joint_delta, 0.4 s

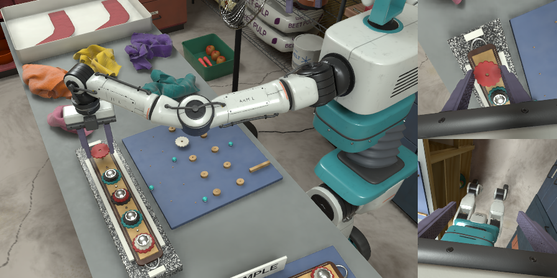R joints 118 22 -96 74 -47 106 -122, 425 -85 280, -29 12 -95, -2 -99 -12, 128. L joints 62 72 -35 42 63 -102 -55, 374 727 76, 0 0 -100, -30 -95 0, 54. Torso joints 354. Base. Camera -466 908 923, 59 -40 -71, -56 -83 0

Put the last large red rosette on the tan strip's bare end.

L478501503506511514506499 B500500500
